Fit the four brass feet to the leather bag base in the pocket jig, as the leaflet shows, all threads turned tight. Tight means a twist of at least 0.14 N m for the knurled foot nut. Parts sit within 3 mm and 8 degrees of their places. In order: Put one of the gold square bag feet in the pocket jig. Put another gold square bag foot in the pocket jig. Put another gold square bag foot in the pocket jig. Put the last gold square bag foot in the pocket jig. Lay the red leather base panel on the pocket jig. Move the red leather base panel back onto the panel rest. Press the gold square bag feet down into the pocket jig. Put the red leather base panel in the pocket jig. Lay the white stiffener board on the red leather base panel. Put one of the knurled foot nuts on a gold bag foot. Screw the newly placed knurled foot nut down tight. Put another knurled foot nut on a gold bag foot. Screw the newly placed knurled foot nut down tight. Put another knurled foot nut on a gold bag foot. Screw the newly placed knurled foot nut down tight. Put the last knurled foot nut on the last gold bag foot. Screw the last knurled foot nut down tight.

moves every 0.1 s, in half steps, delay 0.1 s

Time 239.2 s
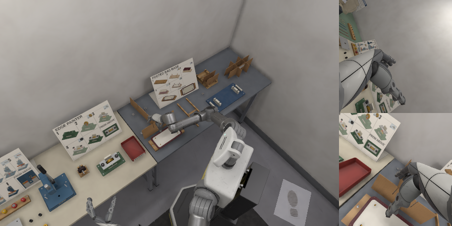C557 R486894479491599492426498567104t509491633i525610636m506612635r489612631e590868495 L431809324489483598599498511103t509510633i525388635m507387635r489387631e532856237

B515482525
hold
hold
hold
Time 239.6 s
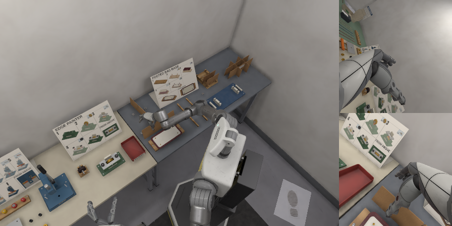C557 R474894480492599492421498561104t509491633i525610636m506612635r489612631e577868505 L432809322481483597598498519103t509510633i525388635m507387635r489387631e541855242

hold
hold
hold
hold
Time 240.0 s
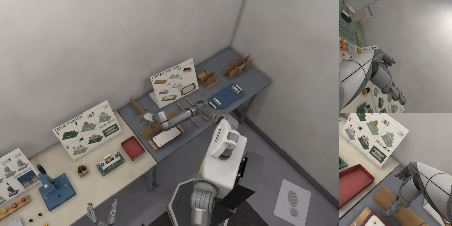C557 R475893479492599492421498561104t509491633i525610636m506612635r489612631e577868505 L432810321481482597598498519103t509510633i525388635m507387635r489387631e540855242

hold
hold
hold
hold
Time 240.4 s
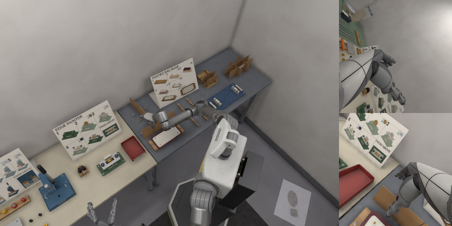C557 R475893479491599492421498561104t509491633i525610636m506612635r489612631e577868505 L433810321481482597598498519103t509510633i525388635m507387635r489387631e540855242

hold
Rr499484501
Ri501502499m500501500r498451489
Rt500499500r499435458
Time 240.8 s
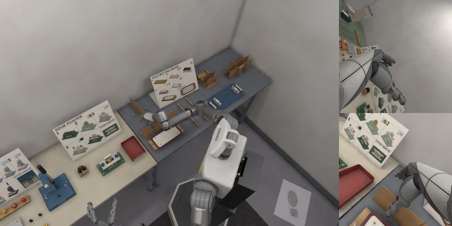C557 R475893480492599492421498561104t509491633i525610636m506612635r489608631e577868505 L432810321481482597598498519103t509510633i525388635m507387635r489387631e540855242

Ri501503499r501454447
Rr502482455
hold
Rr501500492
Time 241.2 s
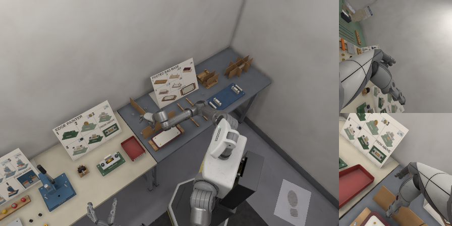C557 R475893480492599492421498561104t509490633i525609636m506612635r488544585e577868505 L433810321481482597598498519103t509510633i525388635m507387635r489387631e540855242

Rt500503501i500501500m501499500r500500498
R499490502500494500500t501507501i500498500m501495500
R496482505499488502500t501509501i500494500m500492500
R490488509497476501500t502510500i500491500m500490500
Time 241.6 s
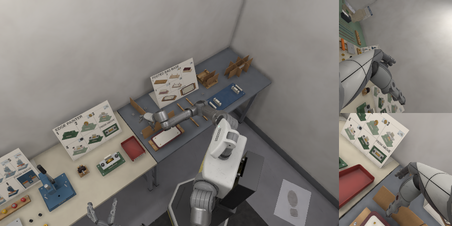C557 R475893479492599492420498560104t509491633i526611635m507612635r489543572e577868505 L433810321481482597598498519103t509510633i525388635m507387635r489387631e540855242

R485504514496464501500t502509499i500490499m500489500
R480516516495454502500t502509500i500490500m500489500
R477522517493448502500t502509500i500490500m500489500
R474524519493446502500t502510500i500490500m500489500
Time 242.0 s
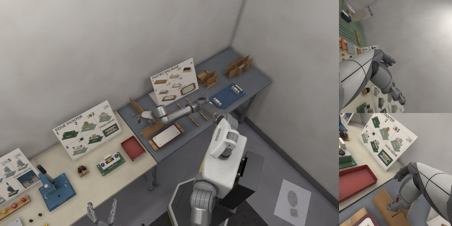C557 R471893482494599488408499538076t511505634i525597635m507597635r489543572e579863510 L433810321481482597598498519103t509510633i525388635m507387635r489387631e540855242

R473524518493446502500t502511500i500489500m500489500
R473526518491444501500t502510500i500489500m500489500
R473528516491444501500t502510500i500489500m500489500
R478532515492444499500t501509500i500493500m500495500
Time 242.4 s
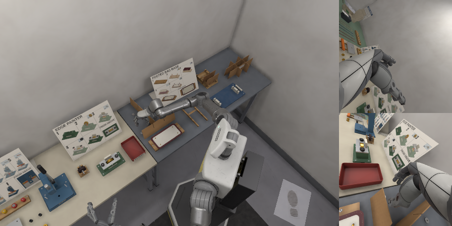C557 R465899485500598482400500499049t513518634i525584636m507583635r489543572e577854515 L433810321481483597598498519103t509510633i525388635m507387635r489387631e540855242

R482538509492446499500t500503500i500495500m500495500
R489544500492448499500t500502500i500496500m500496500
R501550492492452497500t500499500i500499500m500499500
R510550484495456496500t500504499i500498499m500499499r500500499
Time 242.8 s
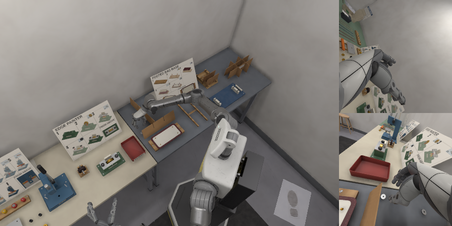C557 R461908487509597478408500460034t514525634i525575635m507575635r489543572e566849515 L432810321481483597598498519103t509510633i525388635m507387635r489387631e540856242

R513546481497462497500t500499500i500499500m500499500
R512538485499472497500t500502500
R508530490498484499500t500503500i500499500m500499500
R505516498t501510498i500495499m500496499r500501497
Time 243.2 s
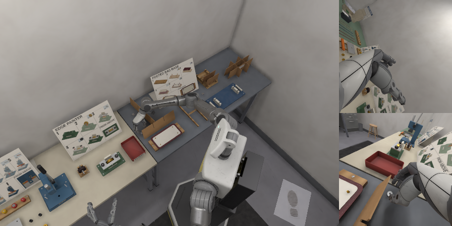C557 R463918483517596479423500436032t515526634i525574635m507574635r489543571e558852509 L432810321481482597598498519103t509510633i525388635m507387635r489387631e540855242

R504506499500498500500t500500501i501500500m500500501r500500501
Ri500501501m500501501
Rt499496501
Ri500501500
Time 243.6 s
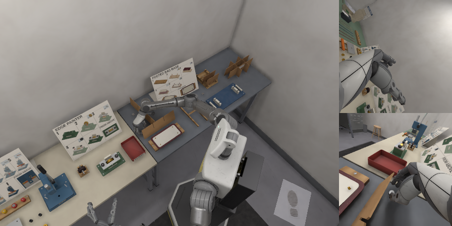C557 R464920483518596479425500434028t515529634i526573635m507573636r489543571e557853508 L433810321481482597598498519103t509510633i525388635m507387635r489387631e540855242

hold
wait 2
R502516501
R502532501
R502532501
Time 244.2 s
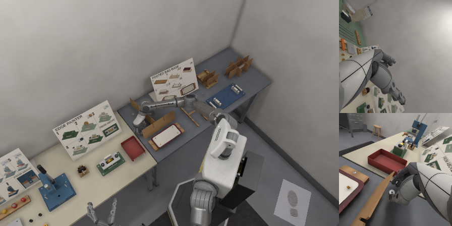C557 R464922483518596479425500434030t515528634i526573635m507574636r489543572e556853507 L433810321481482597598498519103t509510633i525388635m507387635r489387631e540855242

R502522501
R504510501
hold
R504500501
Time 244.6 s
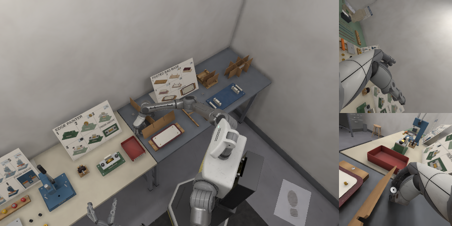C557 R463927483518596479425500434030t515528634i526573635m507573635r489543572e555855505 L432810321481482597598498519103t509510633i525388635m507387635r489387631e540855242

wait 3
Rt501503500i500497500m500496500
Rt501505500i500495500m500495500
Rm500495500
Rt501504500i500495500m500495500
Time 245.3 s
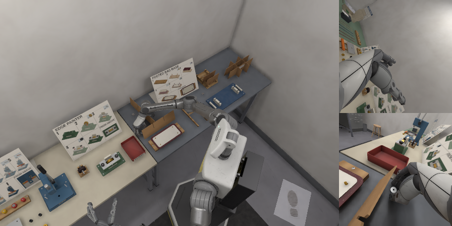C557 R464927483518596479425500434022t515531634i526570635m507570635r489543572e555855505 L433810321481482597598498519103t509510633i525388635m507387635r489387631e540855242

Rt501503500i500495500m500495500
Rt501503500i500495500m500495500
Rt500501500i500495500m500495500
Ri499499500m500499500
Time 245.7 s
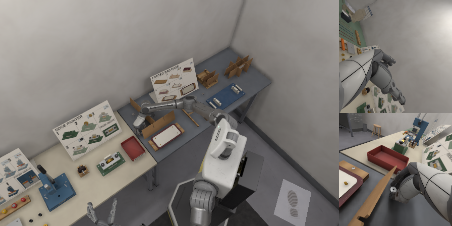C557 R463927483518596479425500434015t516534634i526565636m507565636r489543572e555855505 L433810321481482597598498519103t509510633i525388635m507387635r489387631e540855242

Rt501506498i499498499m499498499r500500498
Rt501511497i499497498m499497498r500500497
Rt501512496i499496498m499495497r500500497
Rt501511497i499495499m500495498r500500497
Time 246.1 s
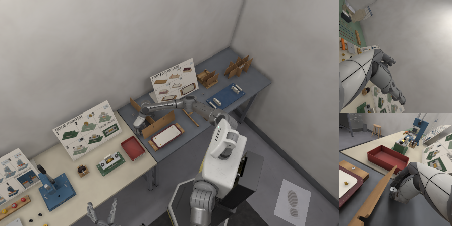C557 R464927483518596479425500434013t516535634i526564635m507565635r489543570e555855505 L433810321481482597598498519103t509510633i525388635m507387635r489387631e540855242

Rt500510497m500494498r500500497
Rt500509498i499495499r500500497
Rt500510497r500500497
R501500503t500510497r500501497
